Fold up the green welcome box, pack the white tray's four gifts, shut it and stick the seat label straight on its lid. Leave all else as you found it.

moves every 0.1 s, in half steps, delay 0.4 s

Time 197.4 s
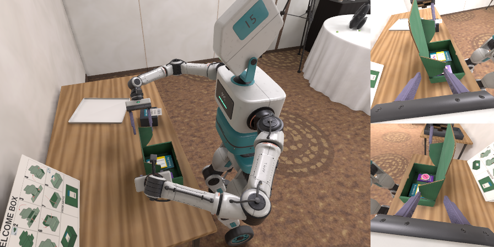C540 R447697458518571432403500474076e489651556 L465697392481571568596500527075e551651329

L497500505
hold
hold
R498500495498500499486 L497500501500500500487
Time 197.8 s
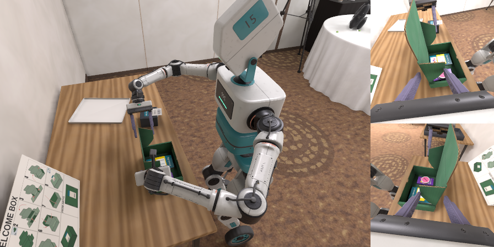C540 R449697453518571432403500474077e487652554 L464697398481571568596500527075e549652331

R497502492500500500472 L496500505500500500473
R497502492 L495500506e495496502
R498500490500500500460 L492500507500500500460e492494503
R499500479500500500464e493494488 L489500519500500500476e485500508
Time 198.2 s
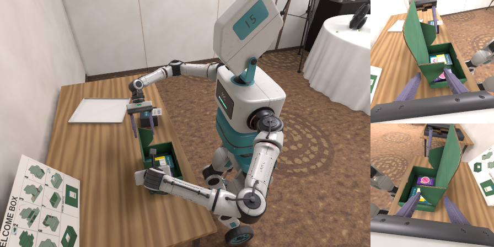C540 R449697453518571432403500474077e487652554 L464697398481571568596500527075e548652331

R500500467500500500469e490494480 L483500530500500500480e479502512
R498500463e489498477 L479500530e478498514
R495500464 L476502526502500501497
R489500472 L475502515
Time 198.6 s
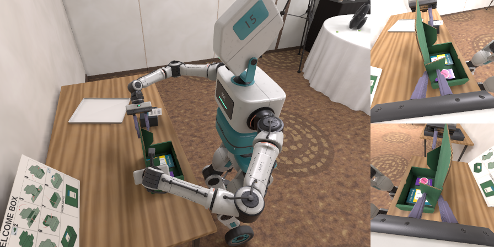C540 R448697451519571432404500474029e486652552 L462697400481571568596500527025e547651331

R488500479497500501497 L478502514
R493500483497500501505 L485502513
R501500485497502501516 L494500513502498501517
R509500491 L505500513
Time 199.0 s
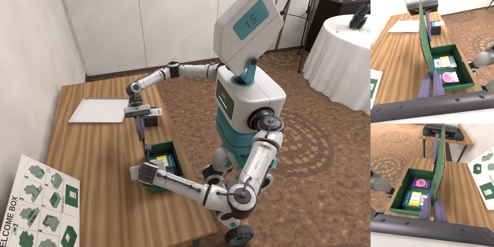C540 R447697445519571433404500474009e484651547 L458697404482571568597500526007e542651334

R519500498497502501536 L515500510502498501537
R519500516 L524502496
R510500534498502499521 L528500478500500500540
R505500540 L525500470500500500522
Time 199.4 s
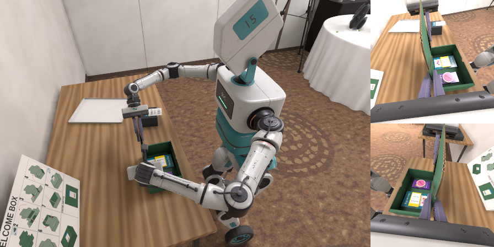C540 R445697444519571433404500473008e483651545 L456697404481571568596500526007e540651335

R500500542 L520502463501500498506
R491500547 L517502455
R484500552500500500504e511492523 L514500447
R483500554 L513500444
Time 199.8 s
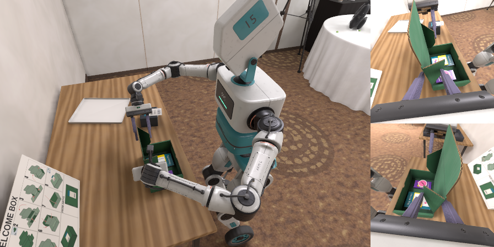C540 R448697448518571432403500474057e485652550 L461697402481571568596500527056e544651333

R485500550 L511500450
R492502531 L507500468500500500500
R496500509 L503500490500500500503
hold
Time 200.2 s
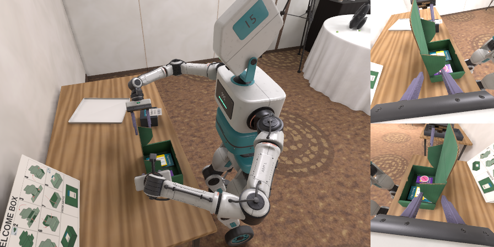C540 R446697459518570431403500474061e489651556 L465697391481571568596500527058e550651330

hold
hold
L500500500500500500503
hold
hold
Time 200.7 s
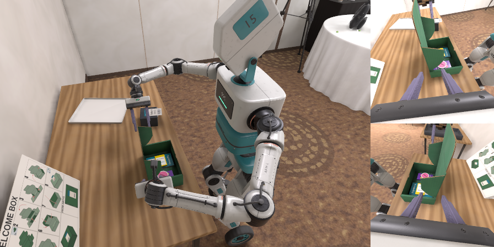C540 R445697465518570431403500474061e490651559 L466697386481571568596500527058e553651329

R479514501496498498480 L497472501497500501492
R459530502493496497460 L497442501494500499480e496470498
R444544502488496497460 L496420503493498497500
R437554497484498497460 L494406504491498496494
R458560471484498497460 L489404519490498497500
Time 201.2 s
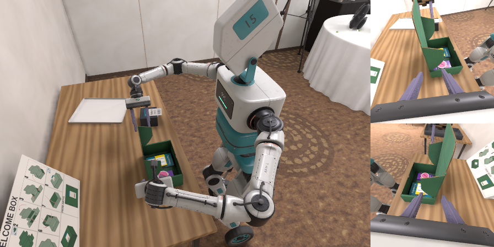C540 R445697465518570431403500474061e490651559 L466697386481571568596500527061e553651329

R489564444487500496477 L484408539490498497500
R510562429488500497500 L478422560492500498500e443456530
R518558425488500497500e501536456 L472438577492500498500e439456535
R525554421490502497500e505534458 L469446587493500497500e437458548
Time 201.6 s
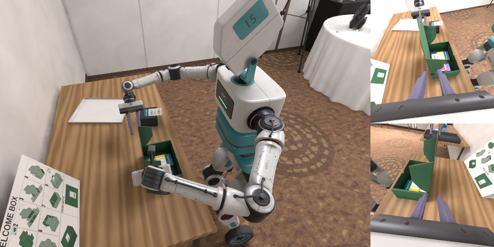C540 R433706465522563426404500471023e485658547 L465680386481575564596500528035e550644329

R525550421492502498500e508534455 L468450589495500497500
R524536432494502499500e504528464 L465466592496500500500
R521516443 L462482593496500498500
R511504468 L465496583
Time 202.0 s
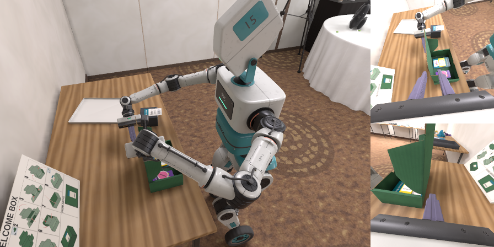C540 R434720450526555420405501470000e484667534 L460663399482579558596500529035e539634335

R503500488 L472506564
R500500500500500500500 L484508534
R500500500 L495504511
L499500502
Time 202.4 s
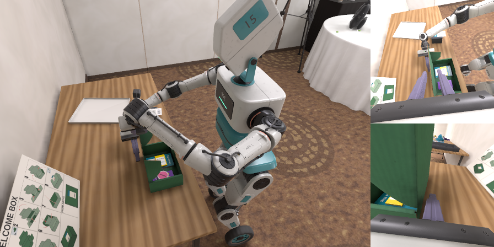C540 R439727435525551418404500471000e485673526 L453655419484582555596499528035e525627349

hold
L500502500500500500497
R505500503 L500520500
R511500505 L498540499500500500495e508514488
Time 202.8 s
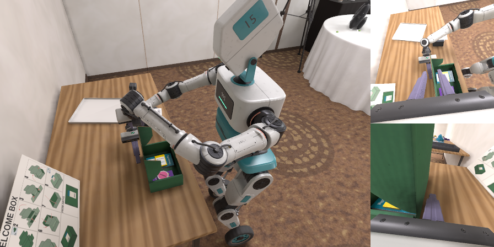C540 R440728434525550417404500471000e485673525 L449656428484582555596499529035e520627355

R513500506498500499500 L498550499502500501500
R513498504497500501500 L500546500
R509500504 L501530498
hold
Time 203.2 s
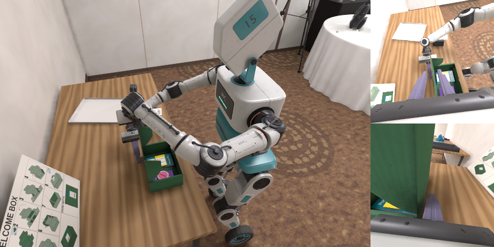C540 R440728434525551417404500471000e485673526 L449659428484582555596499529035e520628355

hold
L500500500500500500470
hold
hold
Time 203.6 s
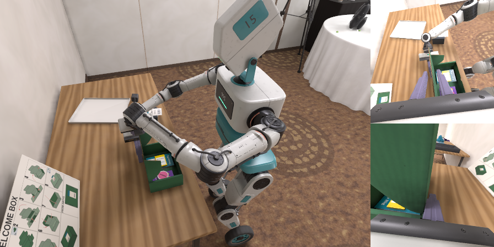C540 R443728435525550417404499471000e486674531 L449667428484582555596500529030e521632352

hold
hold
hold
L500500500499500502500
L504500502497500512500
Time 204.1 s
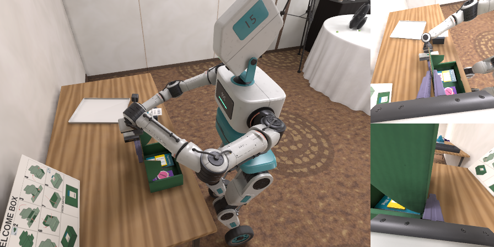C540 R443728435525550417404499471000e487674531 L449667428484582555596500529002e521632352

L510500503492500525500
L512502503490500531500
L512504503489500532500
L512504503488500534500
L512506503487500536500
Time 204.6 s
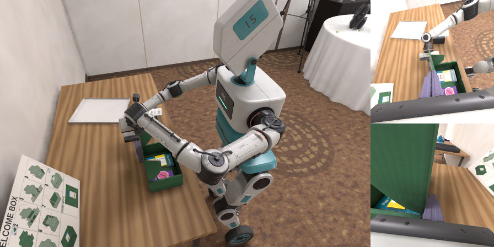C540 R443728435525550417404499471000e487674531 L449667428481582555596503529002e522632351

L510508503487498536500e531496473
L510508503488500534500
R500500500 L510510503488500534500
L510510503488500534500
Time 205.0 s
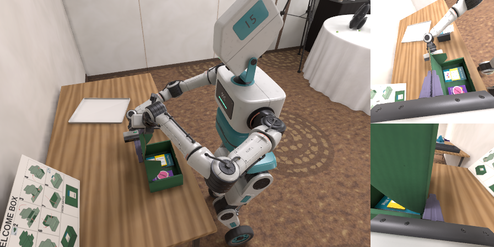C540 R443727435525550417404499471000e486674530 L452667429461578549592529528002e529632344

L508512502488500534500
L506512501488500534500
L506514501488500534500
L506514501489500532528
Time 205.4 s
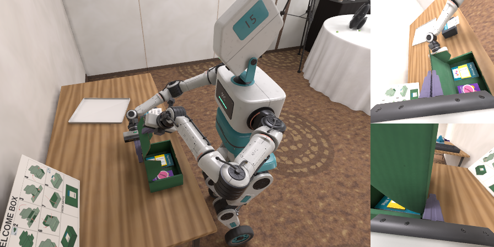C540 R443727435525550417404500471000e486674530 L455669430441568542580555524002e535633339

L504508502492500521500
L498504499
hold
hold
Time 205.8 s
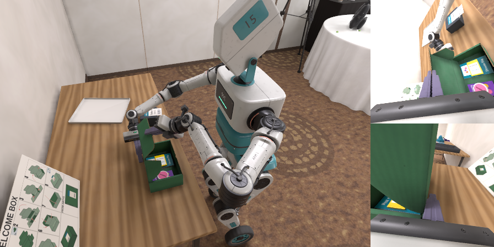C540 R443727435525550417404500471000e486674530 L457671431424553537562576519002e537638336

hold
L498504499501500498508
L498500499502500492500
L500492500504498482512
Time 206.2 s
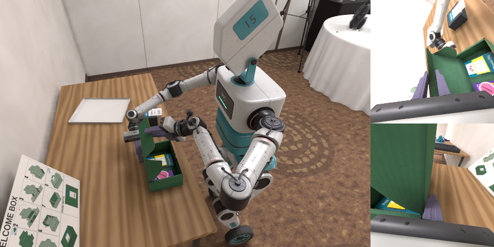C540 R443727435525550417404499471000e486674530 L458671431419547536555582516030e538642336

L500482500508500475500e499458502
L502476501509500471513e497454505
L503470499508500469500e497454507
L503466499509500467511e493460510
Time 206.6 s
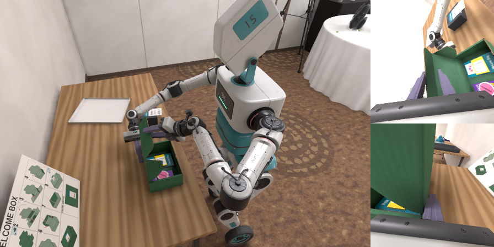C540 R443727435525550417404499471000e486674530 L458671431420548536557581517039e537641336

L502460501509500467500
L501456503509500467503
L489462499504498469500
L474474494499496469500
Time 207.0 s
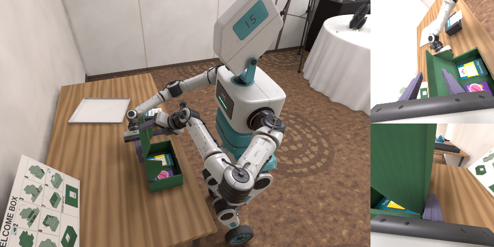C540 R443727435525550417404499471000e486674531 L458666431432562540572566522064e537631337

L460486490495494469500
L453490486491494469500
L459494489491494473500
L469496492494494480500
